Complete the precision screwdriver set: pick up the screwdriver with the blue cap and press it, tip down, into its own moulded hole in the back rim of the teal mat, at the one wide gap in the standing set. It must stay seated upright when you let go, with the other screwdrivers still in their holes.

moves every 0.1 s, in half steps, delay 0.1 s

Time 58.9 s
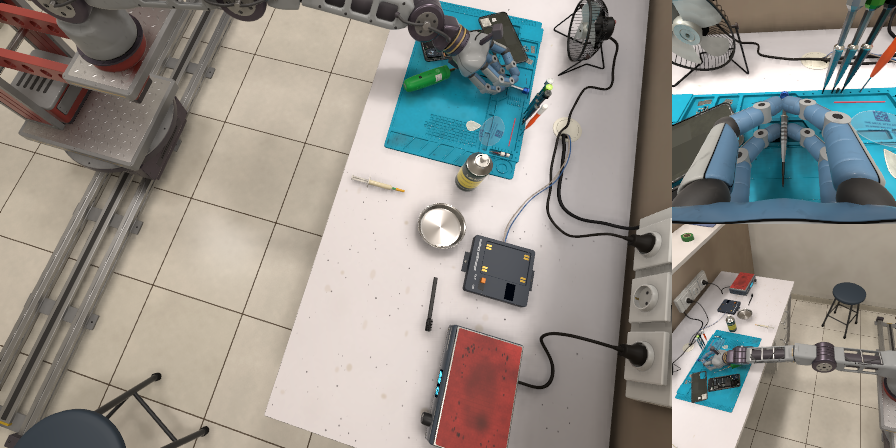C573 R595686393584548474470500405000t518492645i518506644m482509646r482490646e449644424

Rt500502499i500498499m500494498r500506498
Rt500506497i500492496m500488495r500512495
Rt500508496i500489494m500485493r500515493
Ri500490495r500515493
Rt500500501i500499500m500495498r500506498
Rt500497501i500503501m500498499r500502499
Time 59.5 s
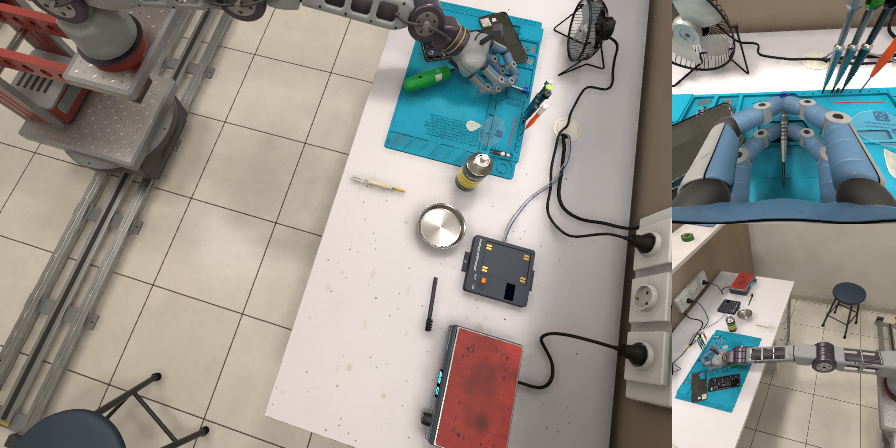C573 R595686393584548474470500405000t518493644i518505643m482508646r482491645e449644424

Ri500503501
Rt500499500m500497499r500503499
Rt500504498i500495498m500491496r500509496
Rt500509496i500488495m500486493r500515493
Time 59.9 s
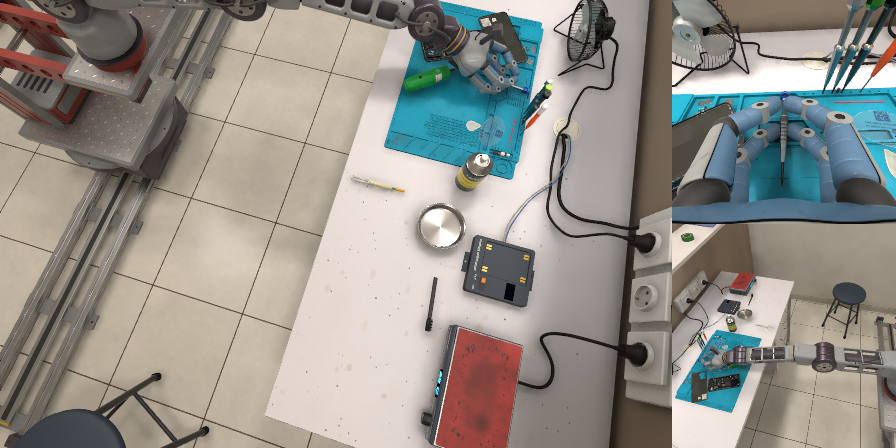C573 R595686394584548474470500405000t518491645i518507644m482509646r482490646e449644424

Rm500485493
Rt500504499i500494498m500490496r500510496
Rt500497501i500503501m500498499r500502499
Rm500498500
